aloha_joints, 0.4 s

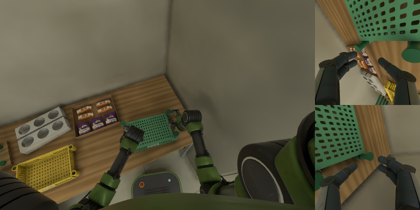R joints 1 -12 104 13 -87 -8, 486 -166 173, 70 25 -67, 70 -6 71, 47, tips 0 -32 145, 12 32 147, -12 32 146. L joints -31 -13 103 -20 -102 26, 422 148 160, 64 27 -72, -77 29 -57, 48, tips 0 34 145, 12 -32 146, -12 -32 147. Torso joints 831. Base. Camera 98 -10 1021, 50 -7 -86, -14 -99 0
[-0.545, -0.223, 1.793, -0.346, -1.780, 0.454, 0.38, 0.000, 0.034, 0.145, 0.012, -0.032, 0.146, -0.012, -0.032, 0.147, 0.014, -0.217, 1.823, 0.230, -1.526, -0.142, 0.38, 0.000, -0.032, 0.145, 0.012, 0.032, 0.147, -0.012, 0.032, 0.146, 0.831, 0.000, 0.000, 0.000]

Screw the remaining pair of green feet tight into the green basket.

[-0.516, -0.055, 1.657, -0.126, -1.722, 1.345, 0.38, 0.000, 0.034, 0.145, 0.012, -0.032, 0.146, -0.012, -0.032, 0.147, 0.063, -0.088, 1.721, 0.049, -1.512, -1.099, 0.38, 0.000, -0.033, 0.145, 0.012, 0.032, 0.147, -0.012, 0.032, 0.146, 0.831, 0.000, 0.000, 0.000]
